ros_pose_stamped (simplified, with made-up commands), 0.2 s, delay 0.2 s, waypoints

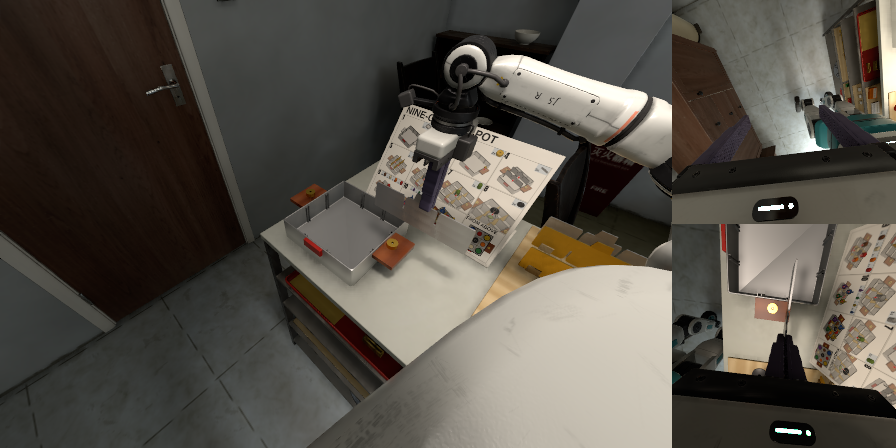R 385 -449 206, -1 0 -100, 20 -98 0, 3. L 301 321 497, 0 0 -100, 0 -100 0, 128. Base. Head -34 45. Camera 137 -47 573, 59 -40 -70, -57 -82 0
right_pose: {position: {x: 0.3853, y: -0.4491, z: 0.2060}, orientation: {x: -0.995, y: -0.100, z: 0.006, w: 0.001}}
right_gripper: {position: 0.0027}
left_pose: {position: {x: 0.3012, y: 0.3213, z: 0.4966}, orientation: {x: -1.000, y: 0.000, z: -0.001, w: 0.000}}
left_gripper: {position: 0.1280}
base: {forward: 0.0000, left: 0.0000, turn_left: 0.000}
head: {pan: -0.602, tilt: 0.781}

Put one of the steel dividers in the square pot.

right_pose: {position: {x: 0.4331, y: -0.4359, z: 0.1990}, orientation: {x: -0.996, y: -0.091, z: 0.001, w: 0.002}}
right_gripper: {position: 0.0004}
left_pose: {position: {x: 0.3010, y: 0.3217, z: 0.4965}, orientation: {x: -1.000, y: -0.001, z: 0.000, w: 0.000}}
head: {pan: -0.585, tilt: 0.778}
